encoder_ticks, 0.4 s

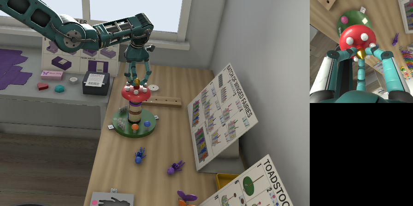R joints -21 41 54 27 -86 108, 562 208 221, 2 -19 -98, 5 -98 19, 22, tips 0 -21 152, 17 10 153, -15 9 152. Torso joints 832. Base. Camera 328 -696 785, 27 77 -58, 96 -27 10
1812,2513,2668,2361,1073,3273,22,0,-21,152,17,10,153,-15,9,152,832,0,0,2048

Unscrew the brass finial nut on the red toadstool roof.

1806,2595,2508,2325,860,2714,7,0,5,137,-15,-10,128,14,-8,130,832,0,0,2048
